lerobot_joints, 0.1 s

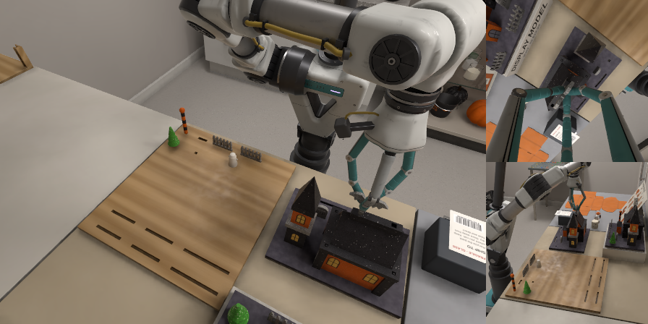R joints 147 2 -100 73 -49 91 65, 487 180 226, 6 6 -100, -100 -8 -6, 2, tips 0 -12 198, 3 2 199, -6 3 198. Torso joints 168. Base. Camera 857 118 651, -61 -30 -74, -46 89 1
{"j1.pos": 146.8, "j2.pos": 1.6, "j3.pos": -100.2, "j4.pos": 73.5, "j5.pos": -49.3, "j6.pos": 90.5, "j7.pos": 65.2, "grip.pos": 1, "thumb_x.pos": 0.0, "thumb_y.pos": -11.6, "thumb_z.pos": 198.1, "index_x.pos": 2.8, "index_y.pos": 2.2, "index_z.pos": 198.7, "middle_x.pos": -5.6, "middle_y.pos": 3.0, "middle_z.pos": 198.1, "t1.pos": 168.4, "forward.pos": 0.0, "left.pos": 0.0, "turn_left.pos": 0.0}

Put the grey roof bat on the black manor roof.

{"j1.pos": 146.5, "j2.pos": 1.8, "j3.pos": -100.4, "j4.pos": 74.1, "j5.pos": -49.6, "j6.pos": 89.9, "j7.pos": 65.4, "grip.pos": 0, "thumb_x.pos": 0.0, "thumb_y.pos": -3.4, "thumb_z.pos": 195.6, "index_x.pos": -9.2, "index_y.pos": -4.8, "index_z.pos": 193.4, "middle_x.pos": 6.0, "middle_y.pos": -3.6, "middle_z.pos": 193.2, "t1.pos": 168.3, "forward.pos": 0.0, "left.pos": 0.0, "turn_left.pos": 0.0}
